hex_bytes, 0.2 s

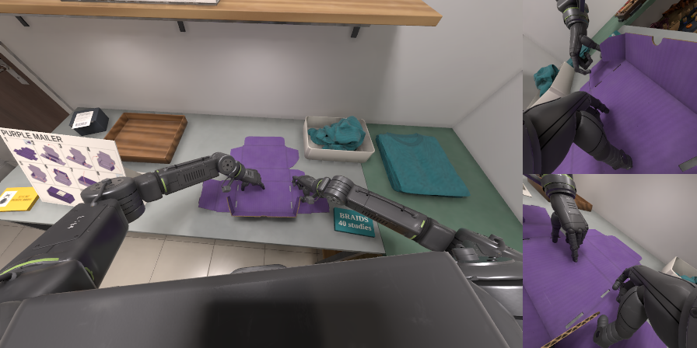R 140 623 312, -26 96 -6, -33 -3 94, 30, tips 13 10 91, 13 68 92, 5 36 62, -8 34 55, -18 33 50. L -34 650 343, 0 100 1, -100 0 -8, 52, tips 12 5 104, 12 -83 106, 5 -36 61, -8 -34 55, -18 -33 49. Base. Head -6 57. Camera 663, 0 84 54, 100 0 0

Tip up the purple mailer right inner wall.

7567B680B83A79F64CA198008008008008008008008008008008008008008008008008008008008008008E27F98137FF7FB8057FF8007FF7EF8008007EF800800800800800800800800
